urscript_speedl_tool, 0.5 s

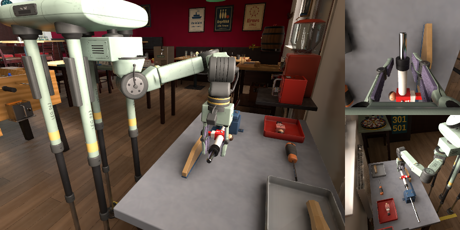R 131 324 535, -1 100 -2, -91 0 42, 43. Base. Camera 1177, 0 36 93, 100 1 0

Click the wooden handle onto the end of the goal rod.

speedl(in_tool([0.008, -0.012, -0.044, 0.00, 0.01, 0.00]), a=5)
rq_move(155)
set_base([0.000, 0.000, 0.000])
